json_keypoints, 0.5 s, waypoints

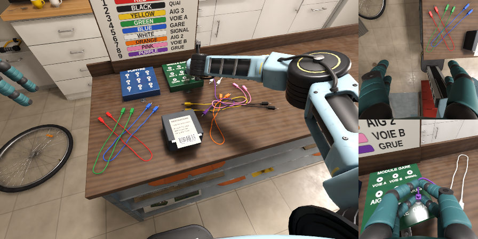R 746 -224 79, 79 -19 -58, -23 -97 0, 0, tips 19 -4 131, 19 6 131, -19 11 131, -19 -10 131. L 400 272 319, 0 0 -100, 0 -100 0, 112, tips 19 66 131, 19 -66 131, -19 -66 131, -19 66 131. Base. Head -12 52. Camera 127 -15 519, 60 -13 -79, -21 -98 0
{"right": {"points": [650.9, -201.7, 148.9, 747.9, -214.3, 78.7, 743.4, -233.8, 78.8], "thumb": [18.7, -4.1, 130.8], "index": [18.6, 5.9, 131.0], "middle": [-18.6, 10.8, 130.9], "ring": [-18.6, -10.4, 130.7]}, "left": {"points": [400.3, 271.6, 438.7, 400.1, 205.7, 318.7, 400.0, 337.4, 318.7], "thumb": [18.6, 66.1, 131.0], "index": [18.6, -66.0, 131.1], "middle": [-18.6, -66.1, 131.1], "ring": [-18.6, 66.1, 131.0]}, "base": [0.0, 0.0, 0.000], "head": [-0.215, 0.900]}

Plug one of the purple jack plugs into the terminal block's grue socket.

{"right": {"points": [651.2, -201.9, 147.0, 746.9, -214.1, 75.0, 742.4, -233.6, 75.2], "thumb": [18.6, 20.9, 114.4], "index": [18.6, -29.4, 104.2], "middle": [-18.6, -24.5, 107.0], "ring": [-18.6, 24.4, 106.9]}, "left": {"points": [400.8, 270.9, 439.3, 400.7, 205.1, 319.3, 400.6, 336.8, 319.4]}}
